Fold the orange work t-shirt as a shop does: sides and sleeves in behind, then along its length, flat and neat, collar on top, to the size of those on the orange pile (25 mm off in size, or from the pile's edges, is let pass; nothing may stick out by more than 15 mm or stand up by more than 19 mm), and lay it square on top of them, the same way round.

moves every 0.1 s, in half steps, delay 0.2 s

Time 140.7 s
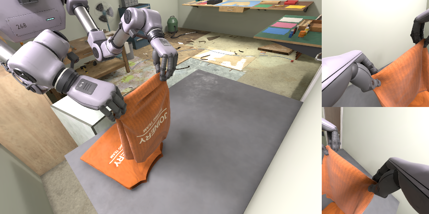C540 R465574336524594523593483469004t519532625i521552626m505551626r489547622l472548610e376568380 L495574380490595469435517574006t512469625i521448626m505448628r489451622l472452609e420568445

B508458526
B507463523
B506469519
B505474516
B504479513
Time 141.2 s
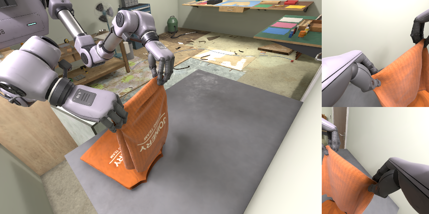C540 R467574328522594525596483477004t519532625i521552626m505551626r489547622l472548610e375568365 L493574374493595468429517568006t512469625i521448626m505448628r489451622l472452609e413568434

B502485509
B501491506
hold
hold
hold
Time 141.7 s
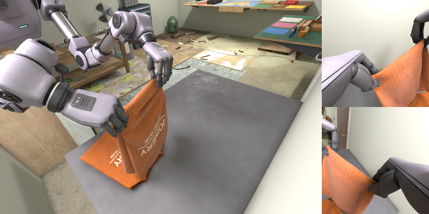C540 R468574325522594525597483480004t519532625i521552626m505551626r489547622l472548610e374568357 L492574372494595468426517565006t512469625i521448626m505448628r489451622l472452609e410568428

hold
R500500500
L500500500
hold
hold
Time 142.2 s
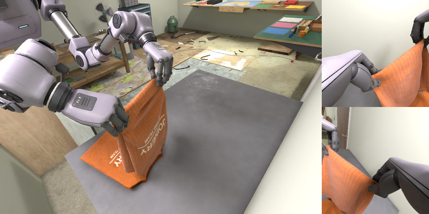C540 R468574325522594525597483480004t519532625i521552626m505551626r489547622l472548610e374568357 L492574372494595468426517565006t512469625i521448626m505448628r489451622l472452609e410568428

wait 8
R508500493498502501500 L511500494
R517500488497502499500 L520500490498502501500
R523500486 L526500488497502499500
R521502487499502498500 L526504488
R520506485 L525506486499502498500
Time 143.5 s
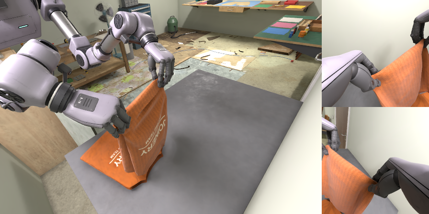C540 R470574324522594524596483479004t519532625i521552626m505551626r489547622l472548610e376566356 L494574370493594468427518566006t512469625i521448626m505448628r489451622l472452609e412566428

R520506485497502499500 L523506486
R520506485 L523506486499500496500
R520508485499500496500 L523510486
R519510486499500496500 L523510486
R519510486 L521510487497500499500
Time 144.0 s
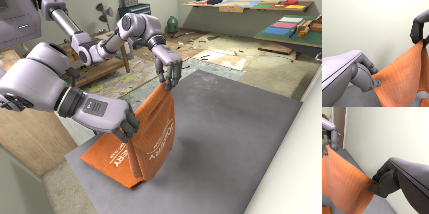C540 R476576321523595523596482478004t519532625i521552626m505551626r489547622l472548610e378564354 L500576367494594467428519567006t512469625i521448626m505448628r489451622l472452609e416563427

R520514485499500496500 L520514485497500497500
R522520485 L522518485497500497500
R520524485499500496500 L520522485497500497500
R520524485499500496500 L521524487
R515528487499500496500 L515528489
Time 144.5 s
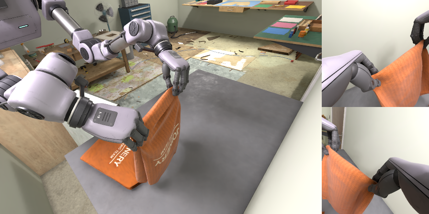C540 R481580317526594522595479479004t519533625i521552626m505551626r489547622l472548610e379561351 L506580363496594465429521567006t512469625i521448626m505448628r489451622l472452609e419559427

R509528489 L512530492499500498500
R501528496 L503528497
R492530502 L494528502
R485530507 L483530507
R478530511 L478530511
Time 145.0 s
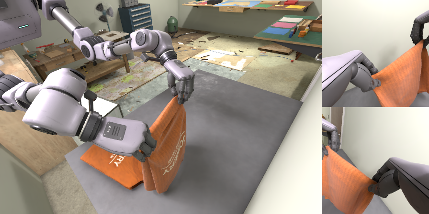C540 R485587314528594522595477479004t519533625i521552626m505551626r489547622l472548610e380560349 L510587360497593464429523567006t512469625i521448626m505448628r489451622l472452609e421557426

R476526512 L477526514
R476522512 L477522514
R473518515499500498500 L473518515497500499500
R471514515 L471516515
R469514516 L470514518
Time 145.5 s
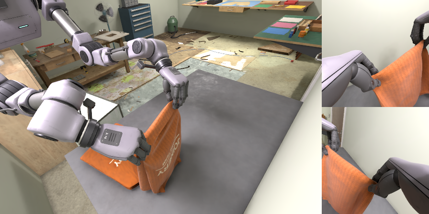C540 R479594317528593522595477478004t519533625i521552626m505551626r489547622l472548610e375567352 L504594363498593464429524566006t512469625i521448626m505448628r489451622l472452609e416564429

R469512514499500498500 L470512518499500498500
R469514516 L472514517
R469516516501498497500 L469516516497500499500
R471516515 L471516515
R471516513501498497500 L471516515497502499500
